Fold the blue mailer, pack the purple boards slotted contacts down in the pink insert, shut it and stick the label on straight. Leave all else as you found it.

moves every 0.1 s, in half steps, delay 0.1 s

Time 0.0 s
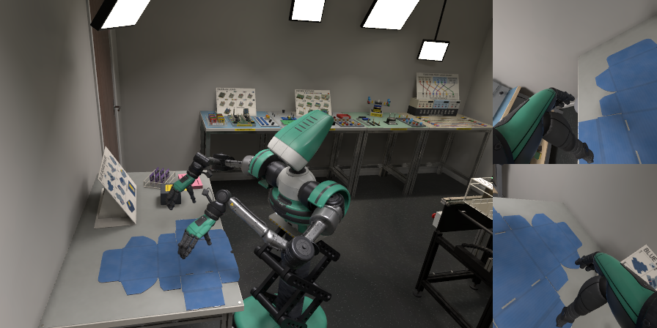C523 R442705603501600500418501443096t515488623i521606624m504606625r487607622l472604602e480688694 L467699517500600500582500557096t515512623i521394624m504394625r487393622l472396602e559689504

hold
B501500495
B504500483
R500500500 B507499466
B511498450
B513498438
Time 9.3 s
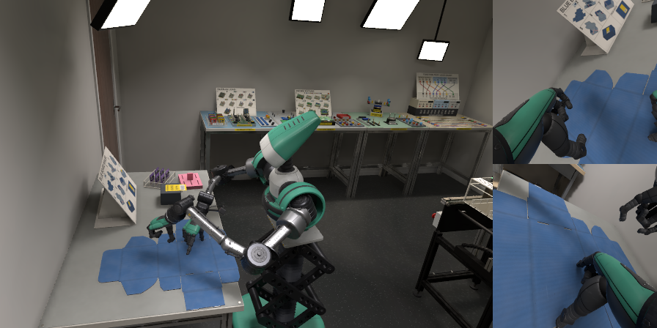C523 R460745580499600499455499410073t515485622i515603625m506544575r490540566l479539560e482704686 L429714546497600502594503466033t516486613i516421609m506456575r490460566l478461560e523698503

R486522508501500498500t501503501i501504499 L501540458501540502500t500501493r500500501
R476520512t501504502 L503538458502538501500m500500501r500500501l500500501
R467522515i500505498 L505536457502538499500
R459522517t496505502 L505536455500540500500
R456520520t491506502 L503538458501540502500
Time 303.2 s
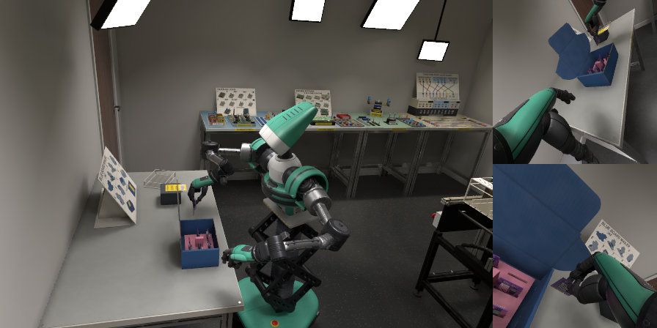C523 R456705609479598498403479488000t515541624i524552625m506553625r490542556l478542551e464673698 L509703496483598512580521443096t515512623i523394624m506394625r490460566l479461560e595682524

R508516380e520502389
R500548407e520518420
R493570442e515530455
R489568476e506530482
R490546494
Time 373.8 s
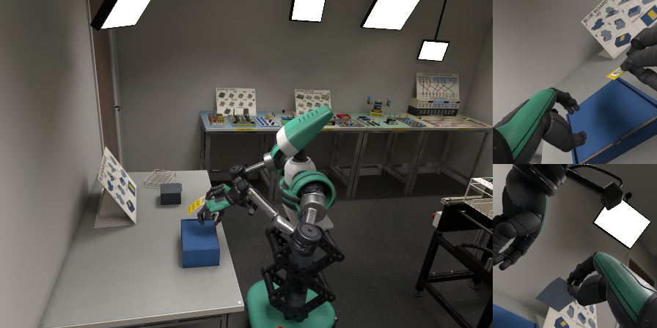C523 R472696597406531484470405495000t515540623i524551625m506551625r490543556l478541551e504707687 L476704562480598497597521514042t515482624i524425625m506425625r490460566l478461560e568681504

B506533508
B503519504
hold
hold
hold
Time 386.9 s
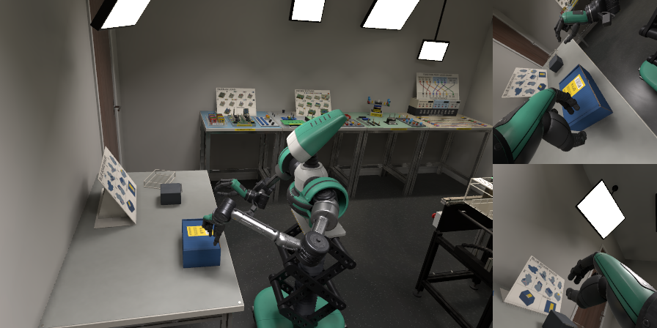C523 R482699629407534516467406506013t515532625i524560625m506561625r490540566l478539559e545731702 L483704541483599497526502403042t515482624i524424626m506425625r490460566l478461560e571682502

R474498486500498500500 L477498485 B485498497
R477498490 L479498489498498501500 B486498497
R479500491 L481498492 B488499497
R481500491500498500500 L483500492 B491499498
R486500493 L488500493 B493499499
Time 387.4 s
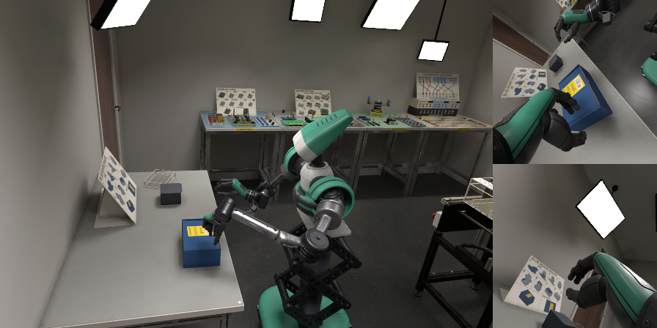C523 R482699630407534516467406506013t515532625i524560625m506561625r490540566l478539559e549731702 L483704541483599497526501404042t515482624i524424626m506425625r490460566l478461560e571682506

R490500494 L490502494 B495499499
R496500499
hold
hold
R498492507t500499500i500502501m500501501 L500494492t500501500m500499500
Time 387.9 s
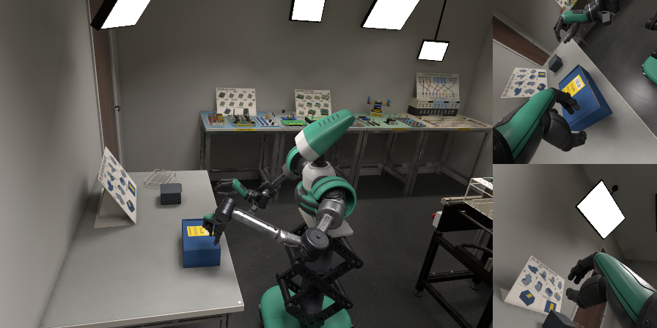C523 R482699630407534515467406505013t515532625i524560625m506561625r490540566l478539559e551730702 L483704541483598497526501403042t515482624i524424626m506425625r490460566l478461560e571682507

R500484515t500493500i500508501m500507501 L502484485t500506500i500494499m500494500
R501480520t500488500i500513500m500512500 L508478481t500512500i500488499m500488500
R503482520t500484500i500516500m500516500 L510480483t500515500i500485500m500485500
R503482520t500482500i500517500m500518500 L510482483
R503482518t500482500i500517500m500518500 L508482483
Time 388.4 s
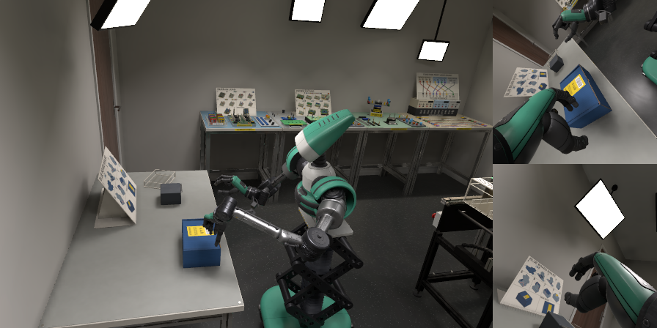C523 R482695633407534515467406505036t515522625i524573626m506572625r490540566l478539559e551729705 L484701538483598497526501403064t515492624i524413625m506413625r490460566l478461560e572681506

R503480518t500486500i500514500m500514500 L508482483
R503482518 L509482485
R504488514 L506488490
L503494497
hold
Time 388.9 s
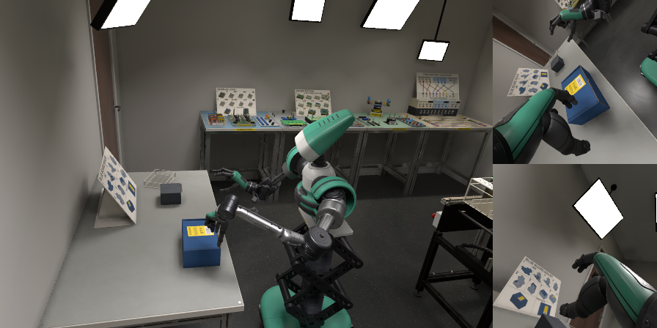C523 R483691637407534515466406505074t515502625i524592626m507592626r490540566l478539559e551728708 L486697534483598497526501403074t515498624i524409626m507408625r490460566l478461560e573680506

hold
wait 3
R501498502 L499498502
hold
hold
hold
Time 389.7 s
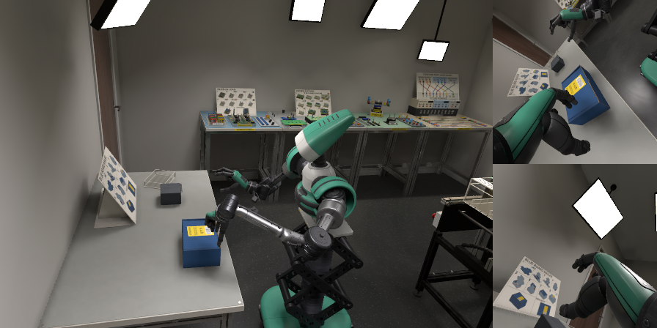C523 R483691637407534515466406505075t515502625i524592626m507592626r490540566l478539559e551728708 L486696534483598497526501403074t515498624i524409626m507408625r490460566l478461560e573680506

R500500500
hold
hold
hold
hold
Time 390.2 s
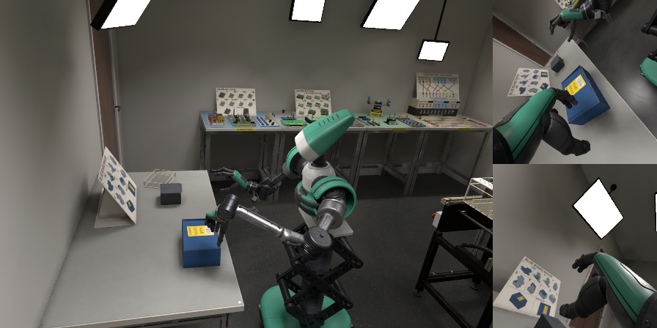C523 R483691637407534515466406505075t515502625i524592626m507592626r490540566l478539559e551728708 L486696534483598497526501403074t515498624i524409626m507408625r490460566l478461560e573680506

hold
hold
hold
hold
hold
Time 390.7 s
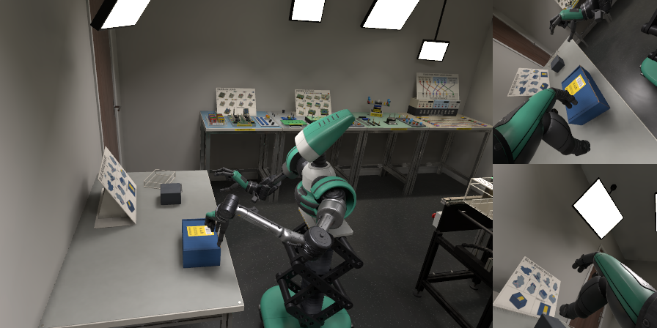C523 R483691637407534515466406505075t515502625i524592626m507592626r490540566l478539559e551728708 L486696534483598497526501403074t515498624i524409626m507408625r490460566l478461560e573680506

done
